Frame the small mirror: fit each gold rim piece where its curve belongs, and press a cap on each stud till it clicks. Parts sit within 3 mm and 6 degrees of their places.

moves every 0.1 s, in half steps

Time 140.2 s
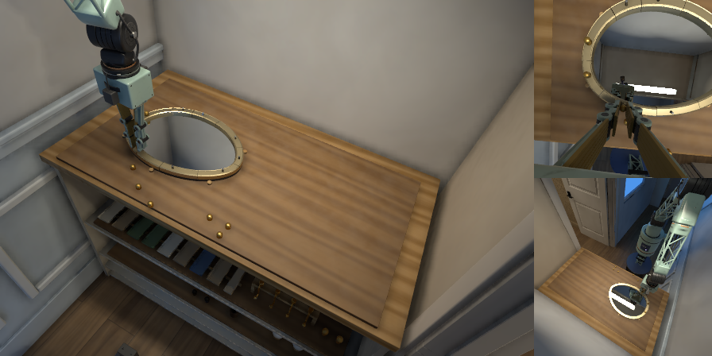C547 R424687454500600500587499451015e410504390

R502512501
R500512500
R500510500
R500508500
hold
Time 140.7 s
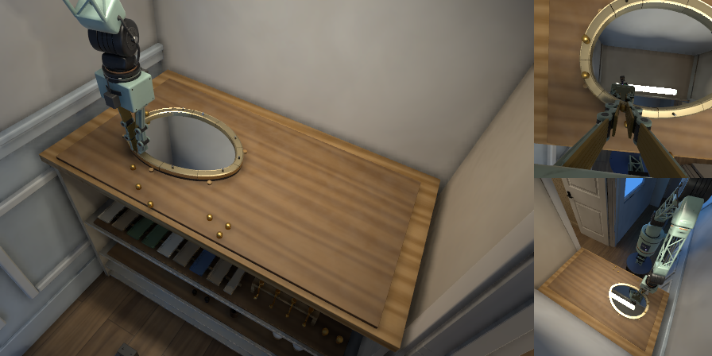C547 R424689454501600500587499451015e410505391

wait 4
R500502500
hold
hold
R500502500500500500510
R500502500500500500509
hold
hold
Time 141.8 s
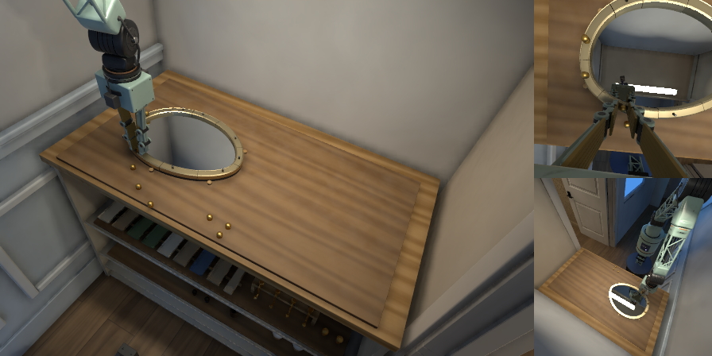C547 R424690454501600500587499451024e410506392

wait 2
R500494500
R500484500
R500478500
R500478500
R500484500
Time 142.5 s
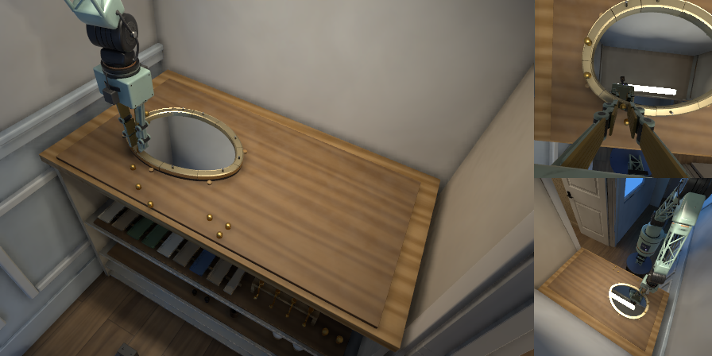C547 R424686454501600500587500451024e410503389

hold
hold
R500502500500500500476
hold
hold
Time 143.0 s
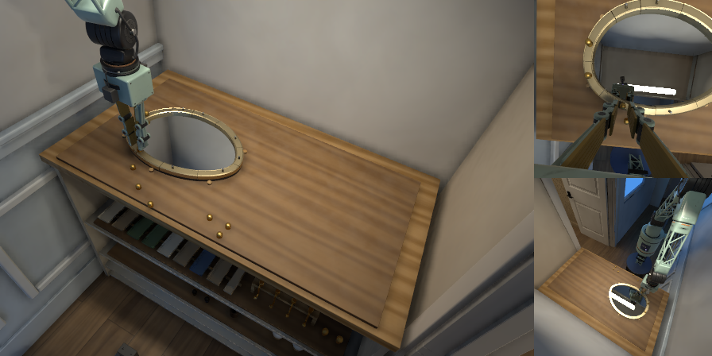C547 R424685454501600500587500451024e409503389

hold
hold
hold
hold
R500506500
